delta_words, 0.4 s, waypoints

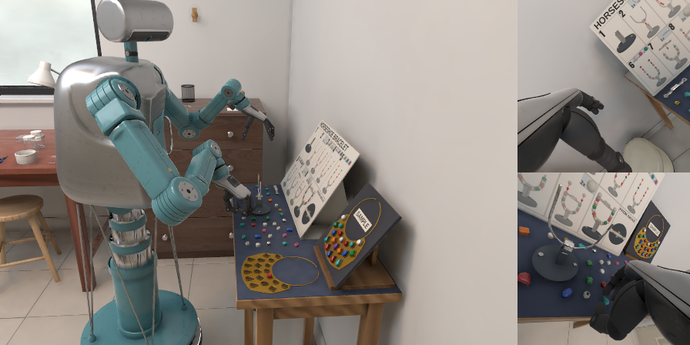R -54 558 1059, 0 100 0, 88 0 -47, 7, tips 18 31 107, 18 63 108, 6 43 74. L 1 423 1495, 0 100 0, -100 0 -8, 96, tips 15 12 123, 21 -106 124, 4 -106 125. Base. Camera 581, 1 36 93, 100 -2 0

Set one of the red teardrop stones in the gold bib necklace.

R left 9 down 2 away 99 cw 22 open 1t500500500i500499500m500501501 L right 0 tipaway 0 B500500500
